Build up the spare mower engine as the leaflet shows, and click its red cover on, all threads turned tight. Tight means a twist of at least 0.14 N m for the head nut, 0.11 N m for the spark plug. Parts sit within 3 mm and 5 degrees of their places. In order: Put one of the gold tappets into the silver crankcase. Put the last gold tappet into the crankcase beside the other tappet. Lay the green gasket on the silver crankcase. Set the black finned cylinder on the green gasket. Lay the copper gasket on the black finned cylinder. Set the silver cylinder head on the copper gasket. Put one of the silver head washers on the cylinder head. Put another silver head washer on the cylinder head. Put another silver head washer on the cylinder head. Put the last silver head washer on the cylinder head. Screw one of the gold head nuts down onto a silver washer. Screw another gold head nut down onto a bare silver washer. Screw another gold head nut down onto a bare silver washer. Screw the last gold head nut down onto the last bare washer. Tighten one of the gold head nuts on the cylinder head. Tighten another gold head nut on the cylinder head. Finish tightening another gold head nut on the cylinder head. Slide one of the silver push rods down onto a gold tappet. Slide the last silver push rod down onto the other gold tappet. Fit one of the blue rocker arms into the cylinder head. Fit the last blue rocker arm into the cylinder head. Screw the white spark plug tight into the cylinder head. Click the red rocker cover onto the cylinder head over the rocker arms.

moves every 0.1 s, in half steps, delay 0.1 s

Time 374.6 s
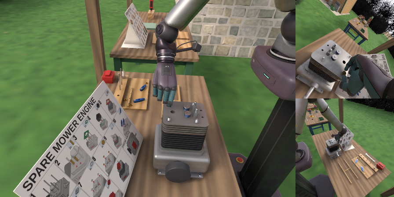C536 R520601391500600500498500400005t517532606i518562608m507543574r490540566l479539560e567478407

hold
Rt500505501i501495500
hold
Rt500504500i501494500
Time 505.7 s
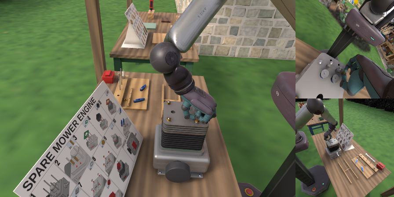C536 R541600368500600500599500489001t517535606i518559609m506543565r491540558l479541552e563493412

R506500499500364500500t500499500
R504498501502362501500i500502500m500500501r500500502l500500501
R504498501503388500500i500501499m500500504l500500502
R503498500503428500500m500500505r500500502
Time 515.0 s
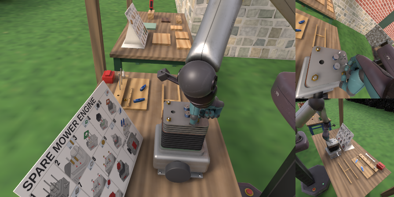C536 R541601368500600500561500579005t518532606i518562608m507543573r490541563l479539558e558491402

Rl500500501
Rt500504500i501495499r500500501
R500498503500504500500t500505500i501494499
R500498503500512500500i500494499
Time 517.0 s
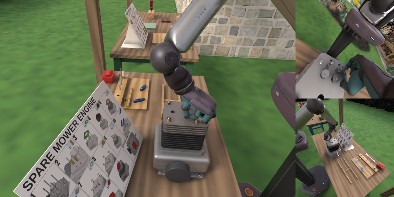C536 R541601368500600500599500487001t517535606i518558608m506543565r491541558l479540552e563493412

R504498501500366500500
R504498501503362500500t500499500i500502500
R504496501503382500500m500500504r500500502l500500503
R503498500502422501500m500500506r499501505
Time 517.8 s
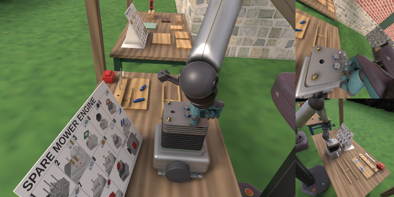C536 R541601368500600500560500580005t517532606i518562608m506543573r491540564l479538557e558491401

hold
R500498503500504500500t500505500i500495500m500500501
R500496503500508500500
R500496503500528500500i500494500
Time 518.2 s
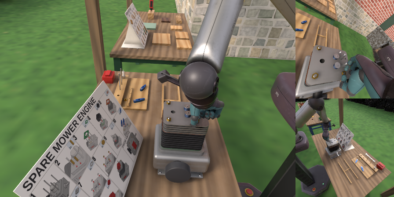C536 R541601368500600500560500580004t517533606i518561608m506544573r491540566l479539559e558491401

R500498503500566500500t500498500i500499499e501514523
R500500503500600500500t501501498i501496497m500500499
R499500502500622500500t502505496i502493495m500500497r500500497l500500498
R498500499500632500500t502509495i502491495
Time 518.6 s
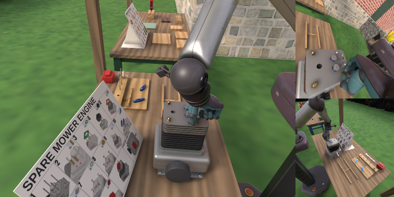C536 R541601368500600500579500561002t517534607i518558608m506543574r491540566l479539559e558492403

R497500500500634500500m500500497l501500497
R498500503500618500500t501510495i501490495m500500497r499500497l501501497
R498500503500578500500m500500497
R498500503500540500500m500500497r500500497l500500498
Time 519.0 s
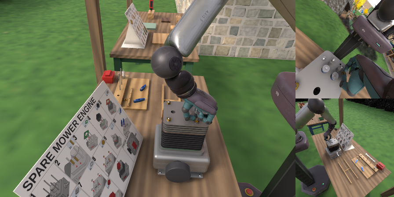C536 R541601367500600500600500495002t518534606i518558608m506543570r490540562l479539556e562493411

Rm500500497r500501497l500500498
R500500503
Rm500500497r500501497l500501498
R500500503500496500500t501507496i502491495
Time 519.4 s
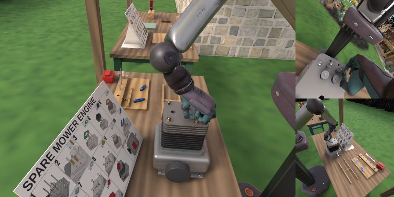C536 R541601367501600500598499478001t518534606i518559609m506543566r490541559l479540553e564493413

R500500503500462500500t500503499i500497499m500500499r500499500l501500500
R503500502499420502500t500499500i500501500m500500502r500500502l500499501
R503500502499386502500t500497500i500503500
R504500501500370500500r500500501e466498451
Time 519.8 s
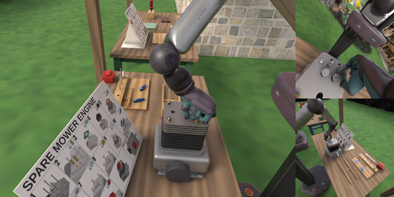C536 R541601368500600500600500494001t518535606i518559609m506543565r490541558l479540553e563494411

R504498501502364501500t500499500
R504498501502366501500m500500504r500500502l500500503
R504498501502400501500i500500499m500500505r500500502
R503498500501442498500m500500505
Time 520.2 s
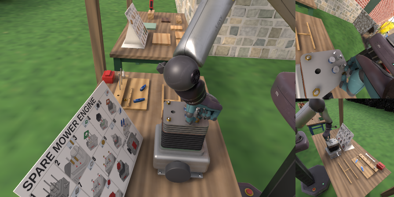C536 R541601368500600500578500562005t518532606i518561609m506543567r490541560l478539554e558492404

Rr500500502l501500502
Rm500500502r500499504l501500503
Rm500500502
hold
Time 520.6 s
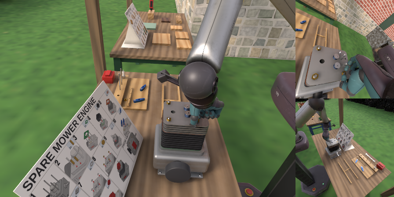C536 R541601368500600500560500580004t518533606i518561608m507543572r491541563l479539558e557491401

Rt500505500i501495500r499500501l500500501
R500496503500504500500
R500496503500508500500i501494499
Rt500498500i501494499
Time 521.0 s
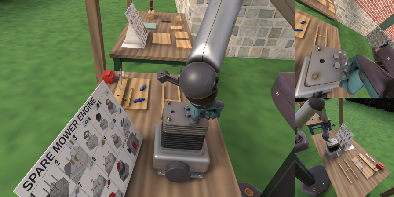C536 R541601367500600500560500580001t518535607i519559609m507543574r490540566l478539560e557491401

R499500504500514500500i500494499
R499502502499544502500t500501498i500497498
R497502500499584502500t501506497i501494496m500500498r500501498l501500498e505518528
R498500499500616500500t501510495i502491494m500500497r500500497
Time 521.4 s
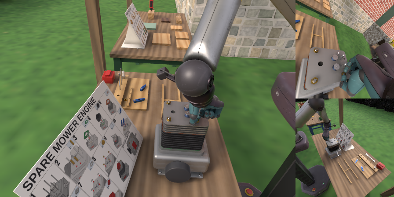C536 R541600368500600500570500571002t518533607i518557609m507543574r490540566l478539560e558491402

R498500499500630500500t501510495i502490494m500500497l501500497
R497500500500636500500m500500497r500500497
R497500500500630500500m500500497r500500497l501501497
R496500502500596500500m500500497
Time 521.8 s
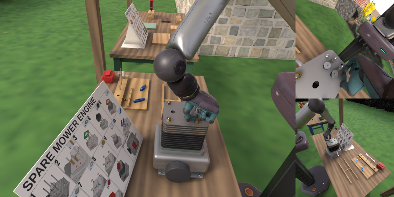C536 R541601368500600500599500511001t517534606i519557609m507543570r490540562l479539556e560493408

R496500502500556500500m500500497r500501497l500500498
Rm500500497l500500498
hold
Rm500500497r500501498l500501498
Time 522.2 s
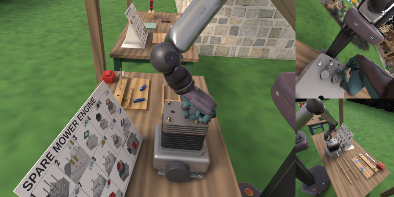C536 R541601368501600501598500480001t517534606i519558609m507544567r490541559l479540554e564493413

hold
R499500502500480500500t501505498i501494497m500500499r500500499
R500500503500440500500t500499500i500499500m500500502r500499501l500499501
R500500503500400500500t500498500i500502500m500500502
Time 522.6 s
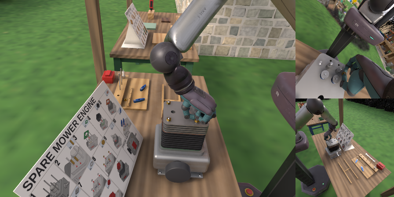C536 R541601368500600500599500484001t517534606i519558609m507544564r490541557l478541552e564493413

R502500501500376500500t500496501i500503500r500500501e463500455
R503498500500364500500t500498500
R506498499500362500500
R504498501500384500500i499502499m500500504r500500503l501500502
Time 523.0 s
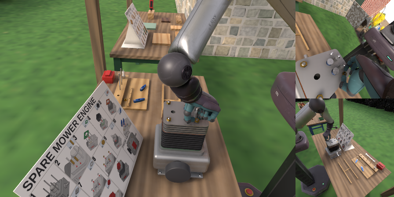C536 R541601368500600500588500548005t517531607i519561609m507544566r490541559l478540553e559493406

R503498500502426501500t500501500i499501499m500500506r500500504
Rm500500506l500501504
Rm499500504r500500504l500500504
Rm499500503r500500504
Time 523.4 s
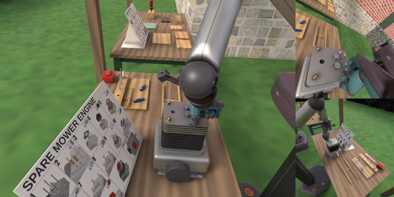C536 R541601368500600500561500579005t517532607i518562608m507543571r490541562l478540556e558491401

Rl501499502
hold
R502498504500502500500t500505500i501494500
R500498503500506500500
R500498503500530500500t500504500i501494499
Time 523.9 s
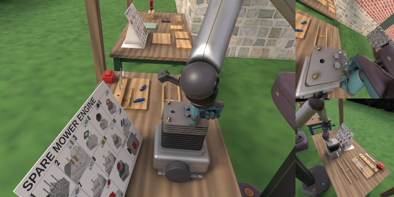C536 R541601368500600500560500580003t517533607i518561609m506543574r490540566l479539559e557491401

R498498503500570500500i500498499
R499500502500604500500t501499499i501496498e508520537
R499500502500626500500t502503497i501493496m500500498r500500498l500500499
R499500502498634499500t502507495i502489494m500500497r500500497l501500497
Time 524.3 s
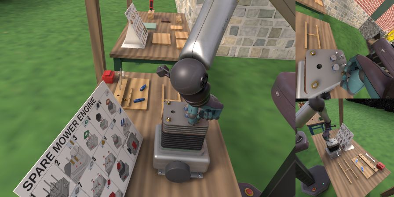C536 R541601368500600501580500560001t517535607i518559609m506543574r490540566l479539559e558492403

R497500500498636499500t502509495m500500497
R496498502498614499500t501510495i502489494m500500497r500500497
R498498503500576500500m500500497r500500497l500500497
Rm500500497
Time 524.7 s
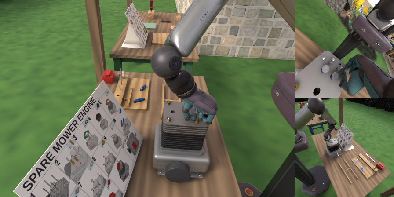C536 R541601367500600500600500494001t518534606i519558609m506543571r490540563l479539557e563494411

Rm500500497r500500497
Rm500500497r500500497l500501498
hold
R499500502500496500500t501507496i501491495m500500498
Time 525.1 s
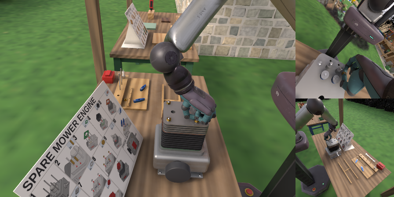C536 R541601368500600501598500479001t517535607i519558609m506543567r491540559l479539554e564494413

R500500503500460500500t500502499i500497499m500500501r500500501l500499501
R500500503500418500500t500499500i500501500l500499501
R502500501500384500500t500496500i500503500
R503500500500368500500i500503500
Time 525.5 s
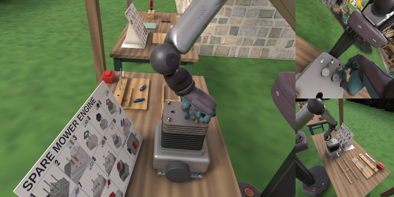C536 R541601368500600501600500496001t517535606i519558609m506543567r491540559l479539553e562494411

R504498501500364500500t500499500
R504498501500370500500i499502499m500500502r500500502l500500502e484486460
R504496501500404500500m500500504
Ri499501499m500500505
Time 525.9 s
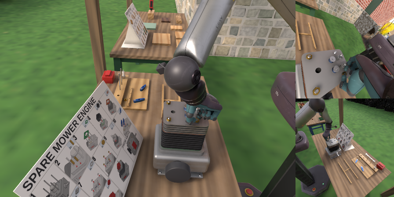C536 R541601368500600500577500563005t517532606i519561609m506543567r491540560l479539554e558492403

R502498501m500500505r499500504l501500504
Ri500499499r499500504
hold
Rr500500502
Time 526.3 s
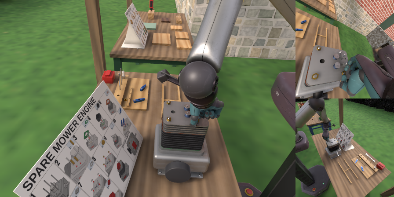C536 R541601368500600500560500580005t517533606i518562609m506543573r490540564l479539558e558492402

Rt500504500i500494500l500500501
R500498503502504501500
R500498503502516501500t500504500i500494499
R500498503500550500500t500499500i500498499
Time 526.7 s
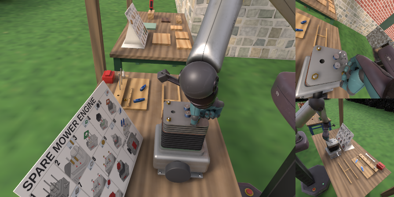C536 R541601368500600500560500580001t517535607i518559609m506543574r490540566l478539560e558491402

R499500502500588500500t501502498i501495497m500500499r500500499l500500499
R499500502500616500500t502506496i502492495m500500497r500500497l501500497
R498500499500630500500t502509495i502490494
R497500500500634500500m500500497r500500497l501501497
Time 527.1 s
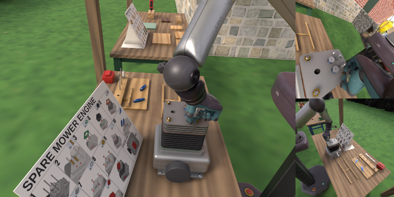C536 R541601368500600501589500545001t517534606i519558609m506543572r490540564l479539558e558493404

R496500502498630499500t501510495i502489494m500500497r500500497l501501497e541510560
R498498503498596499500m500500497r500500497
R498498503m500500497r500500497l500500498
Rm500500497r500500497l500500498
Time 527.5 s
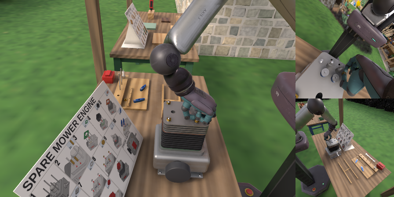C536 R541601368500600500599500484001t517535606i519558609m506543568r490540561l479540555e563494412

hold
Rm500500497r500501498l500501498
hold
R500500503500478500500t501505498i501494497m500500499
R500500503499438502500t500499500i500499500m500500502r500499501l500499501
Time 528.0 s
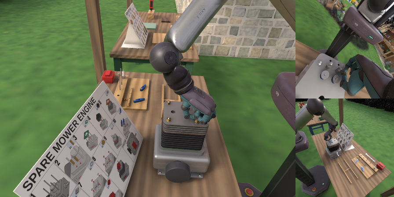C536 R541601368501600500598499478001t517535606i519558609m506544564r490540558l479541552e564494414

R503500502500398503500t500498500i500502500m500500502
R504500501500374500500t500496501i500503500
R504500501500364500500t500498500
R504498501501362498500i499503500m500500501r500500501l500500501
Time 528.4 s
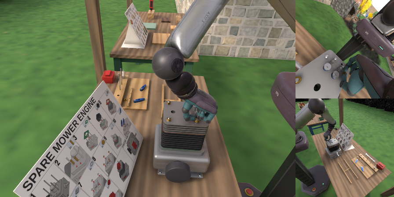C536 R541601368500600500598500521003t517533606i519560609m506543566r490539559l478540553e560494409

R503496500502384501500i499501499m500500504r500500504l501499502
R503496500502426501500m500500505l501499502
Rr500501503l501499502
Rm500500503r500501503l500500504
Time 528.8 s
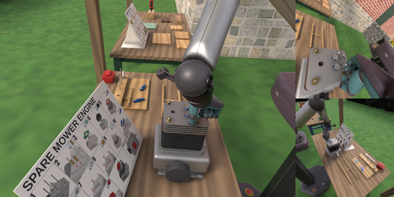C536 R541601368500600500567500574005t517532606i518562609m506543568r491539561l479539554e558491402

Rm500500503
R500498503r499500502
Rm500501502
R500498503500502500500t500505500i501494499l501500501
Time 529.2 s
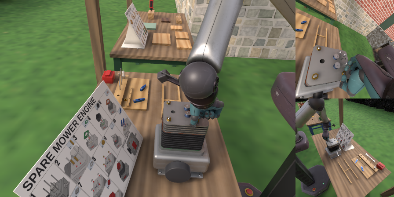C536 R541601368500600500560500580005t517532606i518562609m506543573r490540565l478539559e558491401

R500498503500506500500r500500501
R500498503500530500500i501494499e501510513
R500498503500570500500i500499499
R499500502500604500500t500499499i500497499
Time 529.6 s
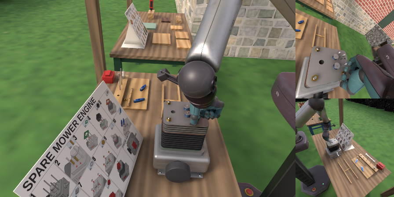C536 R541601368500600500566500575001t517535607i518558609m506544574r490540566l479539560e558491401

R499500502500626500500t501503497i501494497m500500498r500501498l500501498
R499500502500634500500t502507496i502491495m500500497r500500497l500500497
R497500500500636500500t502509495i502490494m500500497
R496500502498614499500t502510495i502489494m500500497r500500497l501500497
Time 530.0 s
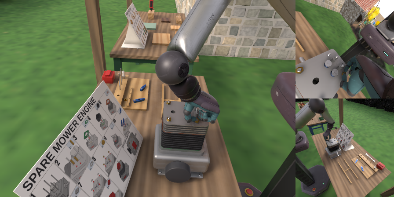C536 R541601368500600501598500520002t517534606i519558608m507544572r490540564l479539557e560494407

R498500503498576499500m500500497r500500497
Rm500500497l501501498
R499500502m500500497r500500497l500500498
hold
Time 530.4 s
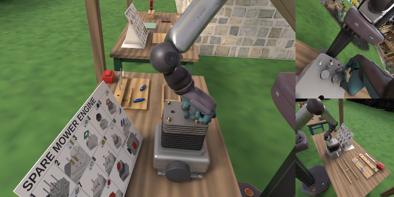C536 R541601368501600500598499480001t517534606i519558608m507544569r490540561l479539555e564494413

Rm500500497r500501497l500500498
R499500502500494500500t501507497i501492496m500500498r500500498
R500500503500460500500t500502499i500497499m500500501r500500501l501500500
R500500503500418500500t500499500i500501500l500500501
R503500502499384502500t500497501i500503500e462502456
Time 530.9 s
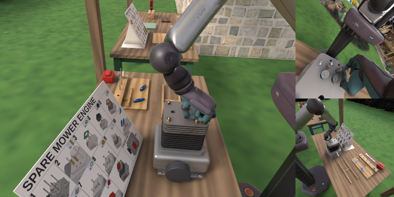C536 R541601368501600500599499483001t517534606i518558609m507544565r490540558l479540553e564494413

R504500501500368500500t500497500
R506498499500364500500t500499500
R504498501502370501500i500501500m500500502r500500502l500500502
R503498500502404501500i500501499m500499504r500500503l501499502
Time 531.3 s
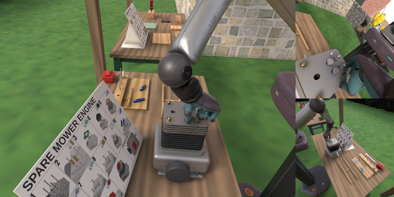C536 R541601368500600500588500548005t517532606i518561609m507544567r490540560l479540554e558493406

Rl501499502
Rm500500503r500500502l500500502
R500498503m500500503r500500503l500500503
hold
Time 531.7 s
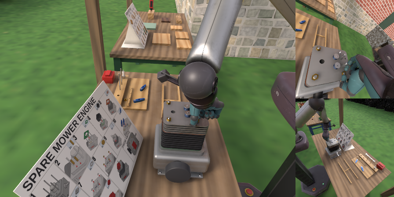C536 R541601368500600500560500580005t517533606i518562608m507543571r491540563l479539556e557491401

hold
R500496503500504500500t500505500i500495500m499501501l501500501
R500496503500508500500
Ri500494500
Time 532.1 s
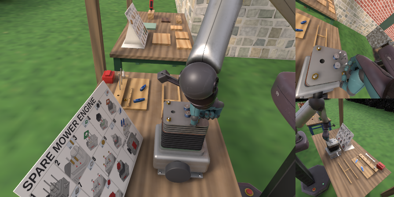C536 R541601368500600500560500580002t517535606i518560609m506543573r491540565l479539559e557491401

R500498503500514500500t500498500m500500501
R500500503500544500500t501501498i501496497m500499500e502514518
R500500500500584500500t501505496i501493495m500500497r499501498l500500498
R500500500500614500500t501509495i502491494m500500497r500500497l500500497
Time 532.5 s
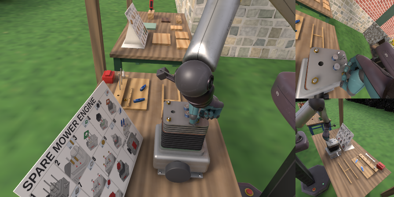C536 R541601368500600501571500571001t517534606i518558609m506543574r491540565l479539559e557492402

R498498499500628500500m500500497
R497498500500634500500t501510496i502490495m500500497r500500497l501501497
R497498500500628500500m500500497r500500497
R497498500498596499500i502490494m500500497l501501498
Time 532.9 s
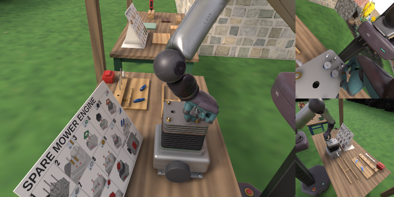C536 R541601368500600501599500510001t517535606i518558609m506544570r490540562l479539556e560494408

Rm500500497r500500497l500500498
R499500502
Rm500500497r500501497l500500498
hold
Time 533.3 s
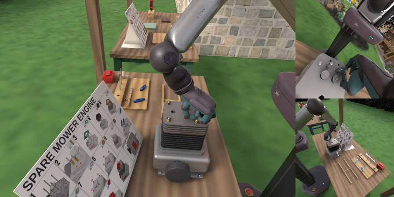C536 R541601368501600500598499479001t517535607i519558609m506544566r491540559l479540553e564494413

Rm500500497l500501499
R500500503500478503500t501504498i501494497m500500499
R502500501500438503500t500499500i500499500m500500502r500499501l500500501
R502500501500398500500t500498500i500502500m500500502
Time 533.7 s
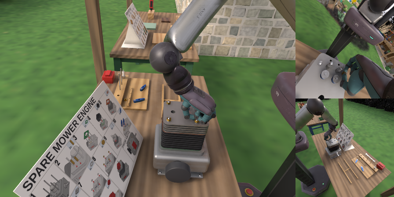C536 R541601368500600500599500483001t517535607i519558609m506544564r491541557l479541552e564494413

R503500500500374500500t500497501i500503500
R504500501500364500500t500498500e468496451
R504498501500362500500
R504496501503384500500i499501499m500500504r500500503l500500502
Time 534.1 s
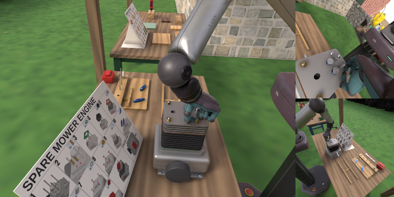C536 R541601368500600500588500548005t517533607i519561609m506544566r491540558l479540553e559494406

R503496500502426501500m500500505
R502498501502464501500m500500505r500500503
Rm500500504r499500504l500499504
Rm500500504r499501504l501499504
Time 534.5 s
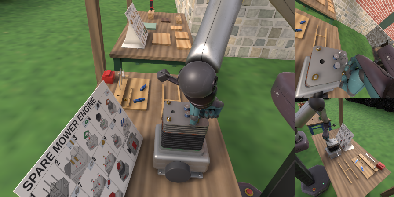C536 R541601368500600500560500580005t517532607i518562608m506543571r491540562l478540555e558492402

hold
Rr500501502l501500502
R502498504500504500500t501505500i501494500r500500501l500500501
R502498504500508500500
